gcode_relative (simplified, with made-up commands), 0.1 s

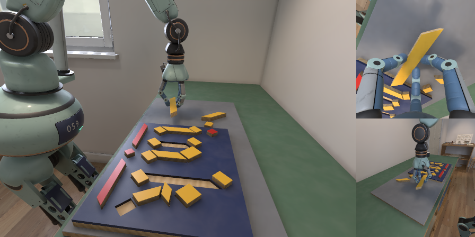R 423 112 69, 1 1 -100, 98 19 1, 26, tips 0 -27 147, 17 10 146, -14 9 146. Base. Camera 514 -565 324, -10 90 -43, 99 12 2

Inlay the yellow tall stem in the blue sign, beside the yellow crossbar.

G91 G1 X3.3 Y-24.2 Z-0.1 A0.1 B0.0 C5.3 S11.0
